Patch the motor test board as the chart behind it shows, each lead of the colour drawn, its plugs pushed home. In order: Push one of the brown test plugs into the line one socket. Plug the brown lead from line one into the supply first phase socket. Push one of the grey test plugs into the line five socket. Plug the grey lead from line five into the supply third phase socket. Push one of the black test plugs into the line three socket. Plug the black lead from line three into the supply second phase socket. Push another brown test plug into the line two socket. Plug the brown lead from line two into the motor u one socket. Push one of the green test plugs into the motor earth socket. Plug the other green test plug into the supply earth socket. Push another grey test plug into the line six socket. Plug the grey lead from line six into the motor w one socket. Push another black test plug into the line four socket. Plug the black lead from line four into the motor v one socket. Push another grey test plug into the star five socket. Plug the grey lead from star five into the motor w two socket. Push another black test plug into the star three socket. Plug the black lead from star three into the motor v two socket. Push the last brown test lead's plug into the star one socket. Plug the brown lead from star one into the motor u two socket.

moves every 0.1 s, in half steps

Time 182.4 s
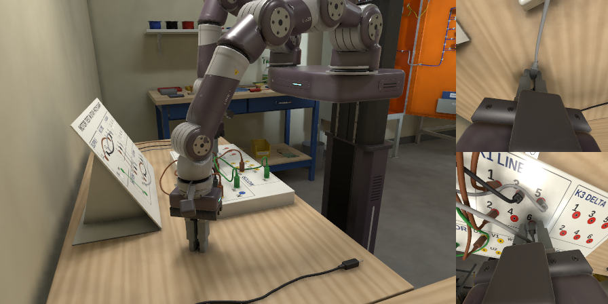C518 R478584484501600501424500565024e491459496 L477597382500600499597500477012e514486410

hold
R501498502 L501498502
R501492502 L501488502
R501482502 L502472503497498502500
R501464502 L501446506490496503500
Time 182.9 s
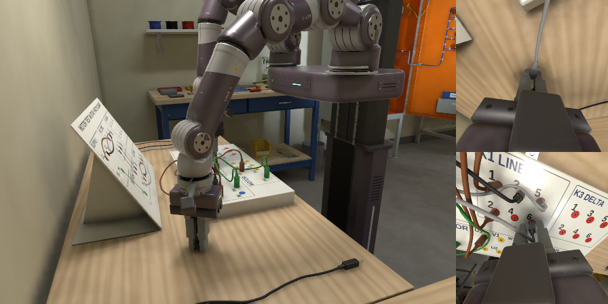C518 R478583483501600501424500565024e492457496 L477595382499600498597501478012e514483410

R502450503 L506428513484492505500
R502438503 L511416526477486509500
R504430502499500498500 L517414543476482515500
R510426501496500493500 L522418566486480523500
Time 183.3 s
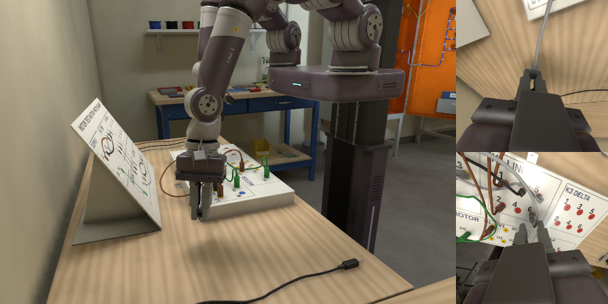C518 R478570483501600500424501565024e495447499 L479579387492598483599506486012e515463417

R519426500490500487516 L523426584499480529500
R531424500483500480500 L527430594514478534500
R538422498477500474500 L529432597524476535500
R544422495475500471500 L530436599531474532500
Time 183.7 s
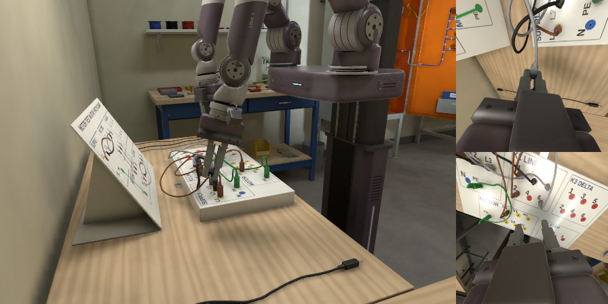C518 R483556483511599492425514565040e500434508 L483565402474595485597526500012e524445427

R544422492474500469500 L528442604541474529500
R544420492471500468500 L530452611549474526500
R544422492472500470500 L534462613556474522500
R539438490477500474500 L536474616561474519500
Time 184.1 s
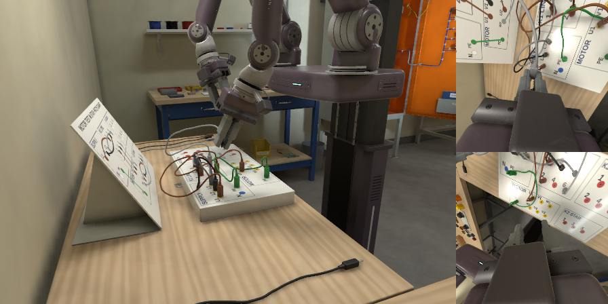C518 R493538481534590471432545559040e503426518 L489552427454589508585541533012e528433429

R532458487482498478500 L535486619566474516500
R523486479488498484500 L535492619569474509500
R513508476492500491500 L535494615570474507500e476550487
R509520476e486520481 L532494602565478503500e477558488
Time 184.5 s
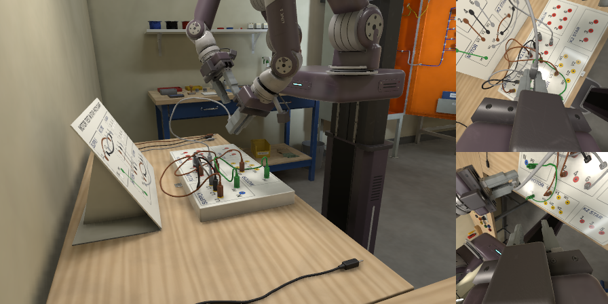C518 R498533477544582463438557554040e503427518 L496550452443573537572524565012e525439427

R508522479e486518478 L530492587557482501500
R505516485e489512481 L521494562542488500500
R505512492e494512490 L514498538528494499500
Re497504495 L507498519
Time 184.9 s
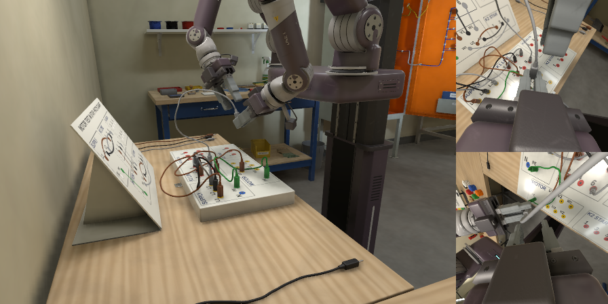C518 R499537473544582463438558553040e501430514 L501549465439560551566502575012e520448426

R502500499 L503500510
hold
L501500502500498500500
hold
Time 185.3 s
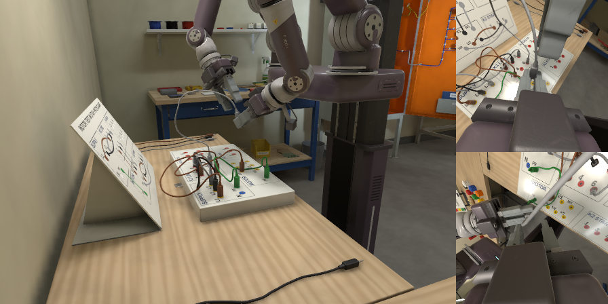C518 R499538473544582463438558553040e501430514 L501549466439558553565500576012e520449426

hold
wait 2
L503500501
hold
L502500499
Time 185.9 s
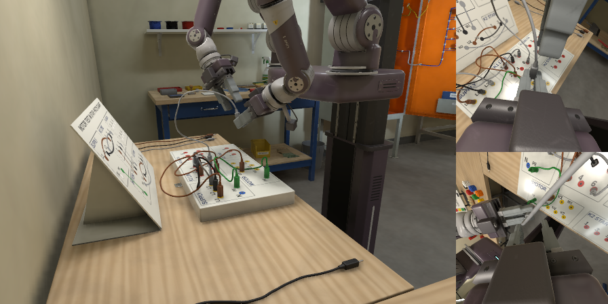C518 R499537473544582463438558553040e501430514 L501549466438558553565500576012e520450426

hold
hold
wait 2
R502496496506500506500
R505494490511500510500
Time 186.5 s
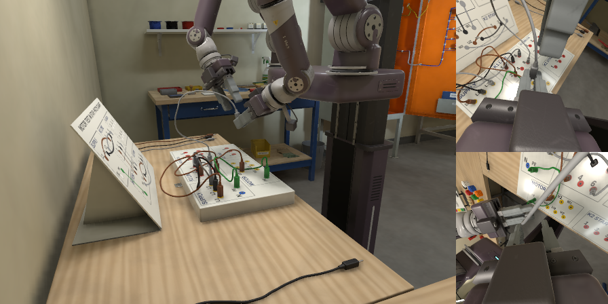C518 R499537473543583464437556554040e502429514 L501549466438559553565500576012e520450426

R510498485512500512500
R510504485512500512500
R508512486507500508500
R506520487502500503487
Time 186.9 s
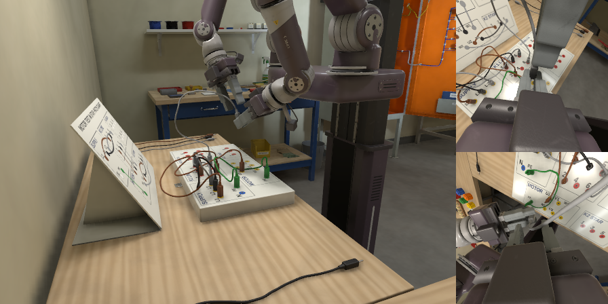C518 R500538469537588471433547558040e506428510 L501549466438558553565500576012e520450426

R504524488
R505524490
R509520492
R509514495
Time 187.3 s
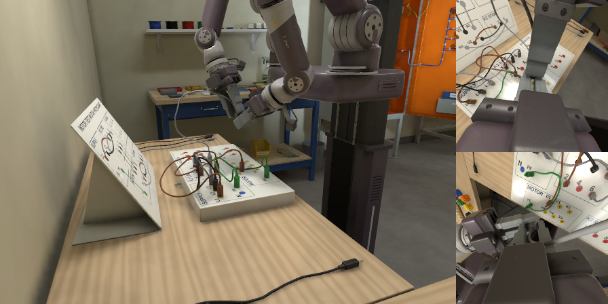C518 R501543467536588471433547558027e504431507 L501549466438559553565500576012e520450426

hold
hold
R501498502500500500473
hold
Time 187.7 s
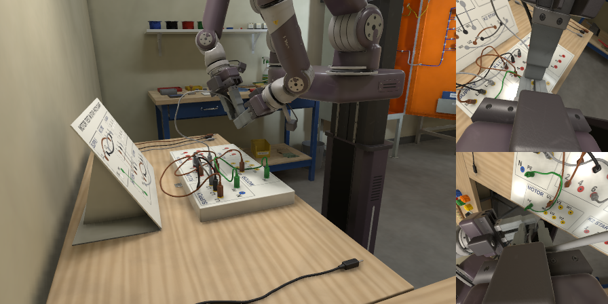C518 R502544466536588471433547558026e504432506 L501549466438558553565500576012e520450426

hold
L502496503502500503500
hold
R501500502497500499500 L501498502
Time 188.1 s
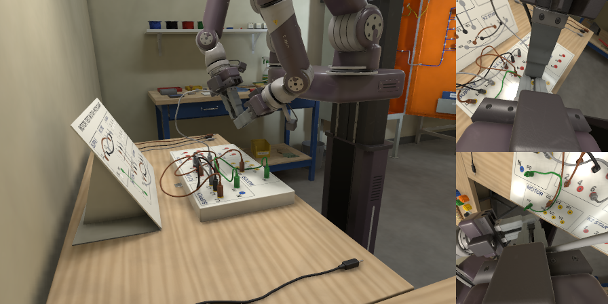C518 R502544466536589472433546558013e505432506 L501549466439559552565500576012e520449426

hold
hold
hold
R503498501 L503496501501500502518
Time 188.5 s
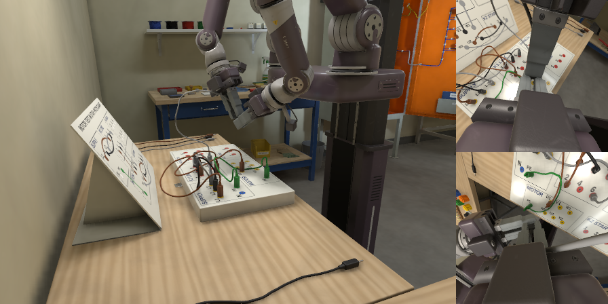C518 R501545466536589471433546558013e504432506 L501550466439559552565500576012e520450426

hold
hold
hold
L504496500
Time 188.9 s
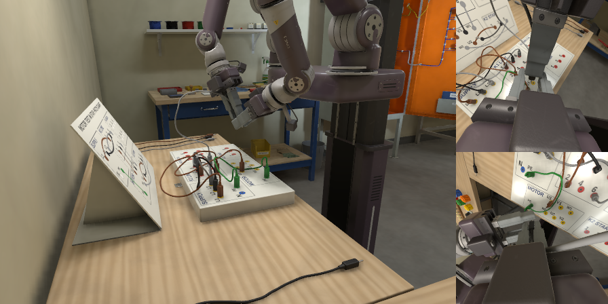C518 R502545466536588470433547558012e504432506 L501549466438558553565500576030e520450426

L511488495
R501502506502500503500 L523484479498498497500
R499508514507500508500 L534484456493492492500e557462467
R496520528515500517500e504502500 L542492427486484485500e581448472
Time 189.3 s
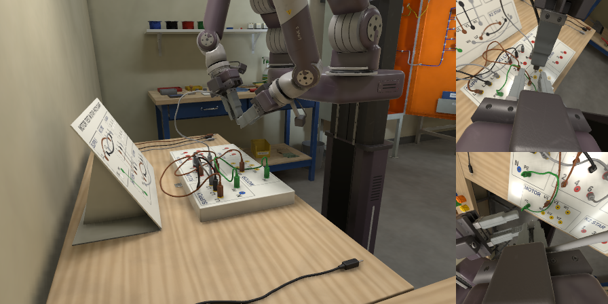C518 R501546468533591473432542559012e505432506 L506547459438562548562500579030e526445421

R493536546527500528500e514496484 L548506403478478476500e591442484
R489550558532500537500 L549520384473472467500e579448492
R486562562533500539500e505504478 L551530375469466460500e555460494
R487570555527500533500 L553536372471464457500
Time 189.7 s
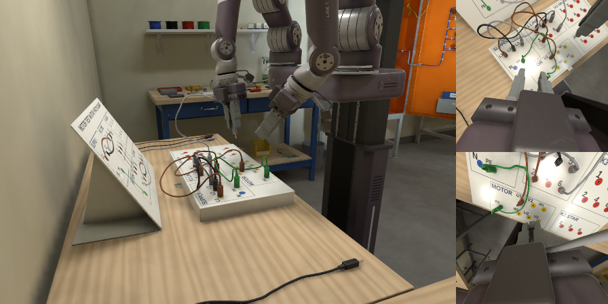C518 R499556478513599492425515565012e507433501 L515550438446580526547503588030e543435418

R492572540518500522500 L556536372476462456500
R496566524510500513500 L558532373478460457500
R499556514504500507500 L561530376484458458500
R502540511502500503500 L562530378488456461494
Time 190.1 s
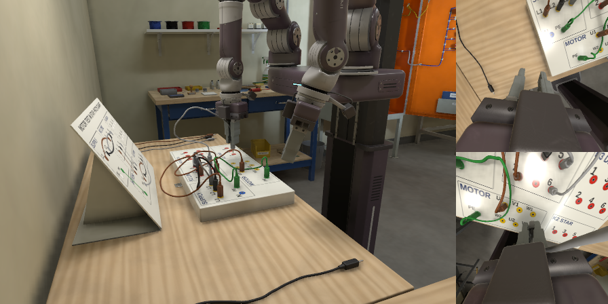C518 R497571484502600501424501565012e504443494 L529559408471596500519505598026e548434413

R501524506 L563528380492454463500
R502512503 L560526384495454465500
L556526388498454471500
L550530394502454476500
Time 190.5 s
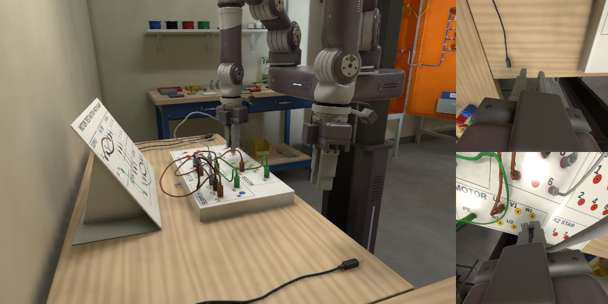C518 R497573485501600501424500565012e503447492 L541566384494600493487506599024e550439402

L543540408504454484500
L534552421505458490500
L527562437507466496500
L518566452508474502500
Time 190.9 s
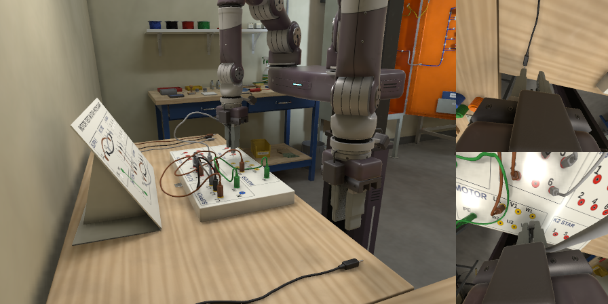C518 R497573484501600501424500565012e503447492 L548578369502600499461502592024e552451388

L512554469504484502500
L507536484
L503516493498498501500
hold
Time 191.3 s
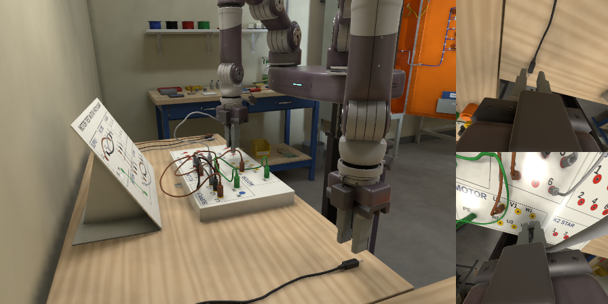C518 R497573485501600501424500565012e503447492 L550585366501600500457500590024e554460384

L501498502
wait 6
L499498503
hold
hold
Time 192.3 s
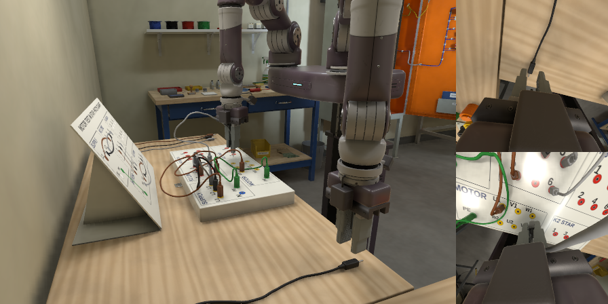C518 R497573485501600501424500565012e503447492 L549585366501600500457501590024e554460384

hold
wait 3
R500512504498500501500 L508504505500504500500
R500524507 L517514508498508501500
R500526504 L524530509498512501500
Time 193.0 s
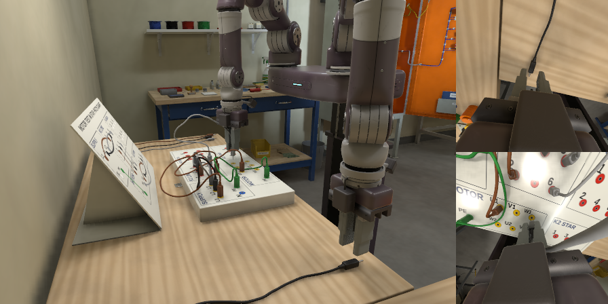C518 R497576485501600501424500565012e502449491 L551587366501600499459501591024e555461383

R501522502 L525540510500514500500
R501520502 L519540507500510500500
R498516501 L509534504
R498510501 L502524503
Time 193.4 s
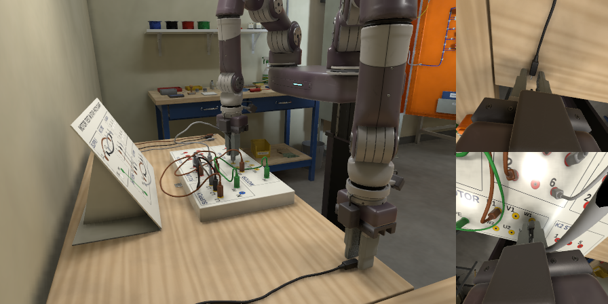C518 R497580485501600502424500565012e501453490 L555596367500600500465500594024e557469380

R499506503498500501500 L499514503
L499506503
hold
hold
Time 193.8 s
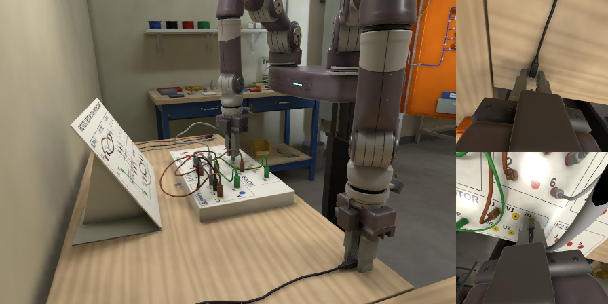C518 R497581485501600501424500565012e501454490 L554597367500600499465501594024e557471380

hold
hold
R499510503
R501516502
R501520502
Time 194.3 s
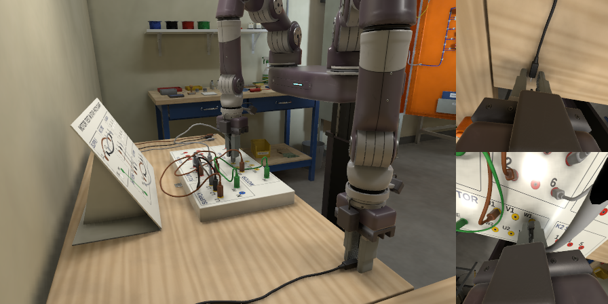C518 R497581485501600501424500565012e501454490 L554597367500600499465501594024e557471380

R501524502
R501522502
hold
R499520503
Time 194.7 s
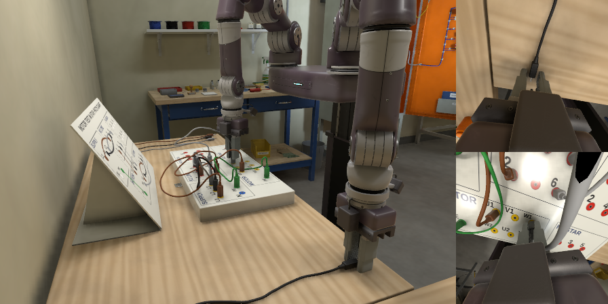C518 R497583485500600501424500565012e500456489 L554597367500600499465501594023e557471380

hold
hold
R499508503 L498502501500500500476
R502500503
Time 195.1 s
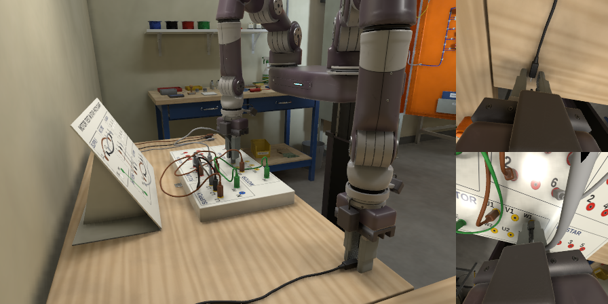C518 R497583485500600501424500565012e500456489 L554597368500600500465500594013e557471380

R502498503
hold
hold
hold
hold
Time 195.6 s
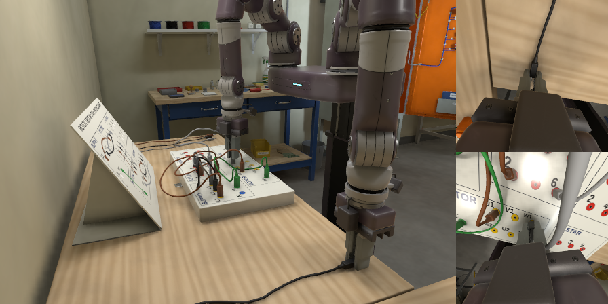C518 R497583485500600501424500565012e501455489 L554597368500600500466500594012e557471380

R502498503500500500512
hold
hold
R500498500
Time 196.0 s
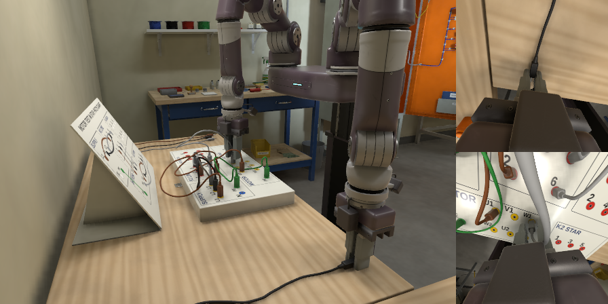C518 R498582485500600501424500565024e501455489 L554597368500600500466500594012e557471380

R500496500 L502496499
R500492500 L502484499499502498500
R501482502 L503464501499508498500
R502472503 L501440506496514498500
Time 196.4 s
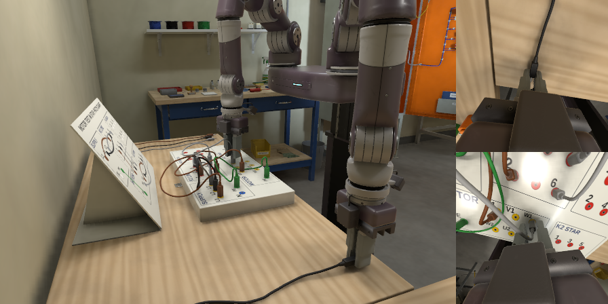C518 R497581485500600501424500565024e501453490 L554594367501600499468501595012e557468381

R502464503 L502420511489522502500
R500458504 L499408517485528509500e520414537
R500454504 L497404525482528525500e543410540
R502452503 L495400534484524540500e564414536
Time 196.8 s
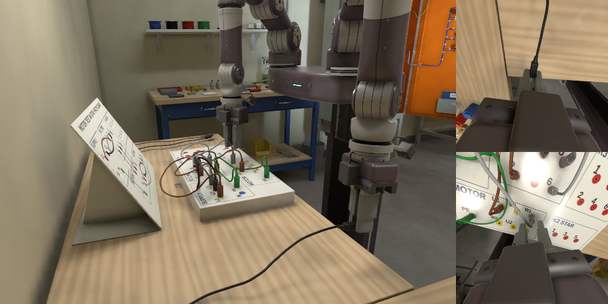C518 R497572485500600500424500565024e504446493 L554575369492599489485510598012e561450388

R503452501 L489396540490520553500
R502452499498500497500 L487396543497516560500
R500450500495500491516 L485394544504518561500
R500448500489500486500 L486390546510524559500
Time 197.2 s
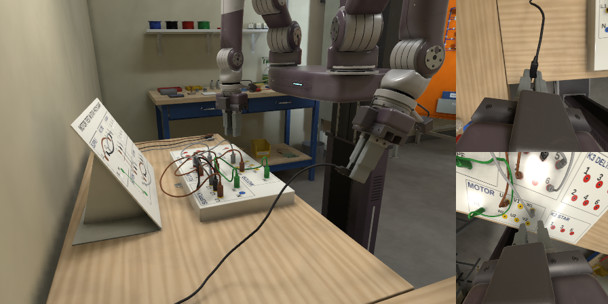C518 R497562485503600499424503565036e506437499 L551553377453588488494510599012e578434396

R499448498484500482500 L486396551513532553500
R500446496482500478500 L488406557514540543500
R501444495479500477500 L482428567513544529500
R501444495479500477500 L471456579511542519500
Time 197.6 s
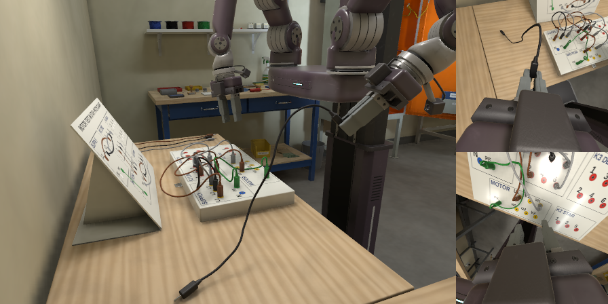C518 R497552484516598488426520564040e506429509 L549536387430571508515503599012e586428402

R499444494479500477500 L455484591509534511500
R499442494481500476500e495490519 L440508602507524508500e458512500
R500442496481500476500e492490514 L433522606503520505500e448520503
R501446497481500476500e492490514 L431526610501518506500e438526502
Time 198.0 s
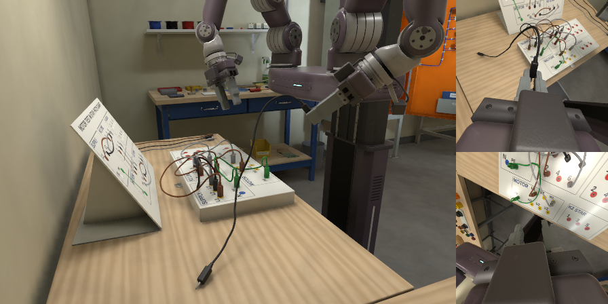C518 R497538481533590472432543559040e505425517 L536535409430565530538499592012e578429403

R501454495483500480500e489494513 L434526611500518504500e430530505
R504470491486500485500 L437526611502516503500e420534507
R504488488491500489500e497506502 L437526608502516503500e407538512
R503504486e493508497 L436526610503516505500e394542522
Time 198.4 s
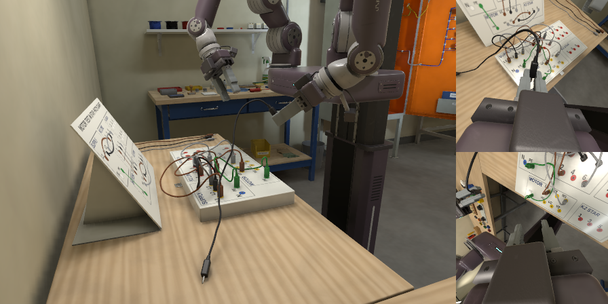C518 R498531479543583463438556554040e504425520 L522540432432562540549498587012e560436405

R504516484 L436526610501516506500
R506522482499500498500 L436528610500516504500
R505520485 L440526602500516504500
R503516486 L447522593500514504500
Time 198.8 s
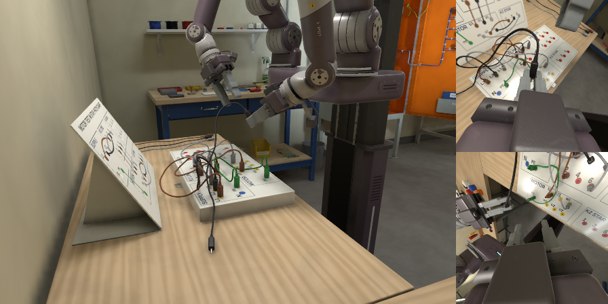C518 R498535475544582463439557554040e502428516 L508546455436559549560498580012e535445416

R504512491 L458516573500510504500
R503508493 L474510549499508503500
R502504496 L487506524
L494502509
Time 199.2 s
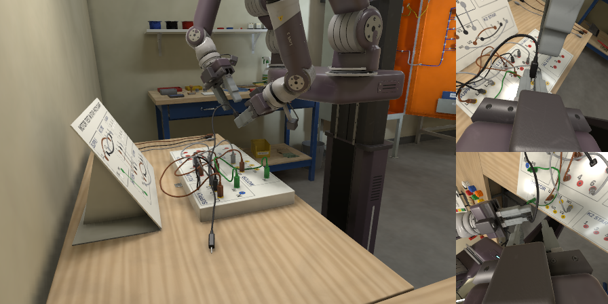C518 R498537473544582463439558554040e501429514 L501549466438558553565499576012e525448428

hold
R503498501 L501500502
hold
hold
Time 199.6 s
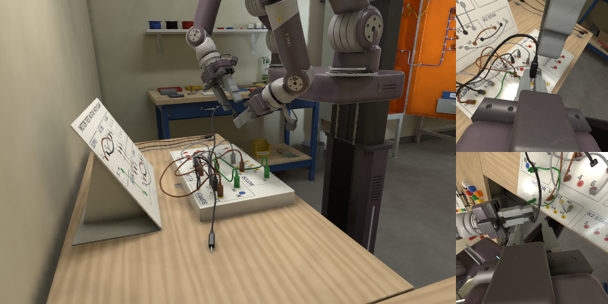C518 R498537473544582463439557554040e501429514 L501549466438558553565499576012e524448429

hold
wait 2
L502500499
hold
L503498501
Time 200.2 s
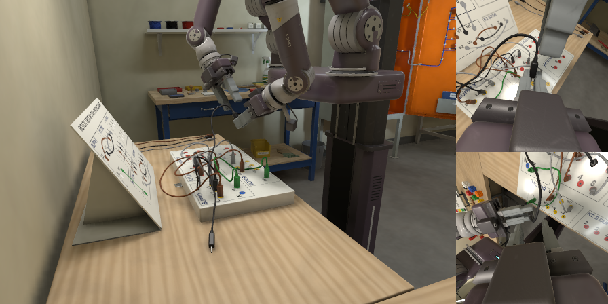C518 R498537473544582463439557554040e501429514 L501549466438558553565499576012e524448428

hold
hold
R502504496
R504512491501498502500
R507520484
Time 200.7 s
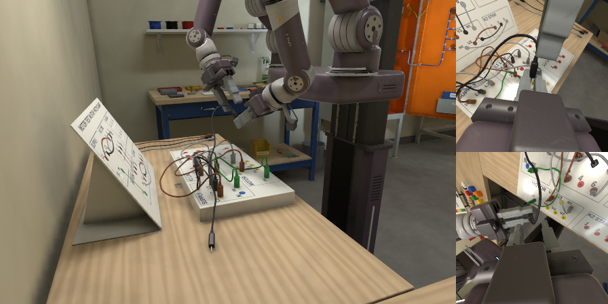C518 R499539472544582463438557554040e500430513 L501549466438558553564500576012e524448428

R508526479501498502500
R509528480
R510524485
R508516490
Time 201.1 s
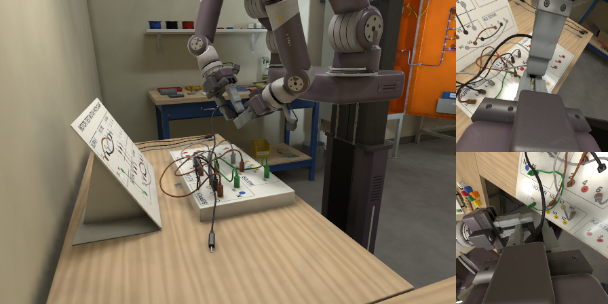C518 R500545468544583465437556554040e499435508 L501549466438558553565499576012e524448428

R504508495
hold
hold
R503498501501500502460
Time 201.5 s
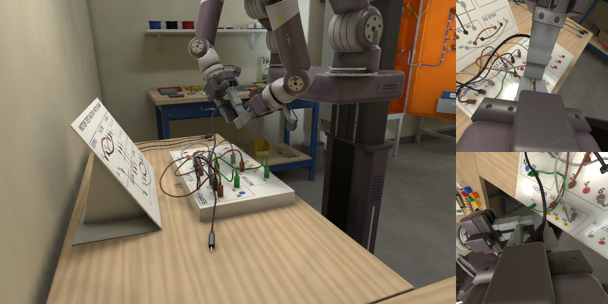C518 R501546467544583464437556554040e499435507 L501549466438558553565499576012e524448428

hold
hold
hold
hold
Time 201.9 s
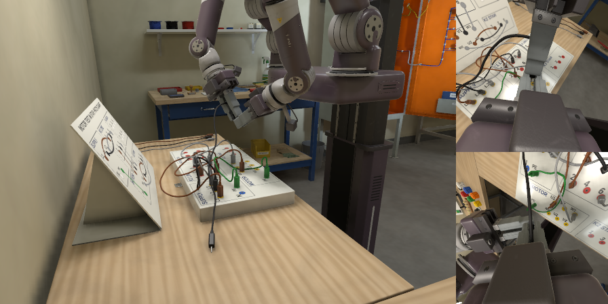C518 R501546467543583465437556554012e499435507 L501549466438558553565499576012e524449428

hold
L503500501500500500518
hold
hold
L501498502
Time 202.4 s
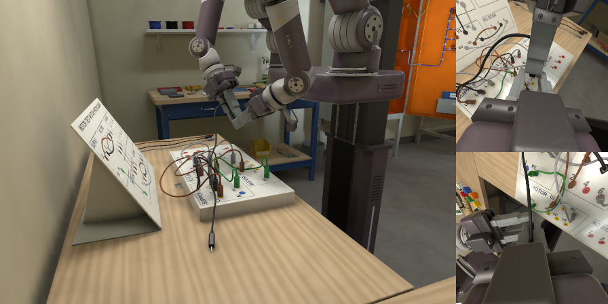C518 R501546467543583465437556554012e499435507 L501549466438558553565499576030e524449428

L504494500
L510488494
R498502504502500503500 L517484482496502500500
R490508506507500508500 L523480469488504500500
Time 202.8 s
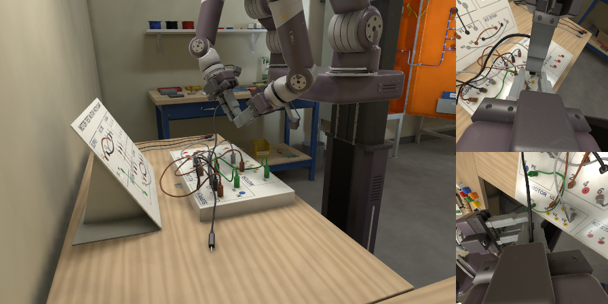C518 R500546467543584465436555554012e499435507 L503547464438558553565500576030e527446426

R477520512516500518500 L524480455476508498500
R458534519527500533500 L515488444461512498500
R445546524535500542500 L505498436449516496500
R438556526540500546500 L497506429438518494500
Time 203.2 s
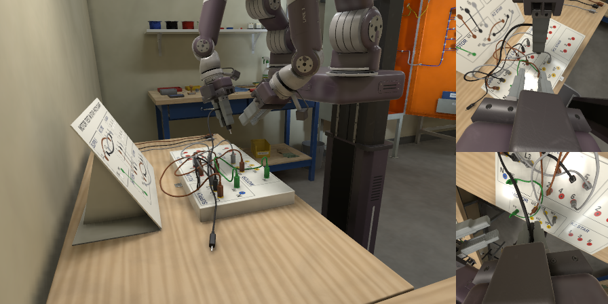C518 R492553470525595481428531562012e501436503 L506545453443571541571518568030e536435426

R441564519534502540500 L490508422434520491500
R454570514523500530500 L488510416435522486500
R469568510512500520500 L489510408438520479500
R482560509507500512500 L487508398440518475500
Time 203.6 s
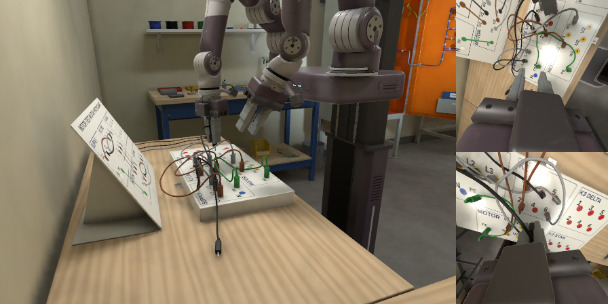C518 R482567474504600499424503565012e500446495 L504548434455588512582537543030e541429434

R491546505504500507500 L486508389449512470500
R499528503 L486508385460506468500
R501512502 L484506381470502469540
L482504378479498469540
